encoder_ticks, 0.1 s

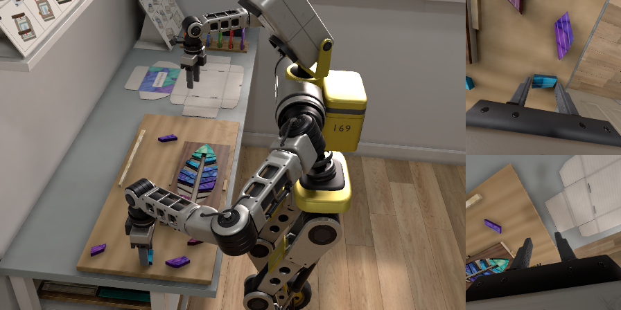R joints 102 80 -105 106 92 -87 -137, 389 -402 169, 0 0 -100, -29 -96 0, 45. L joints 62 60 -78 98 -106 80 38, 431 313 44, 0 1 -100, 0 100 1, 48. Torso joints 429. Base. Camera 180 1257 1097, 3 -80 -60, -100 -6 3
3211,2953,858,3254,3089,1059,489,45,2750,2733,1166,3168,846,2961,2482,48,429,0,0,2048

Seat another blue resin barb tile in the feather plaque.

3211,2953,858,3254,3089,1059,489,45,2746,2732,1165,3165,843,2957,2481,48,429,0,0,2048
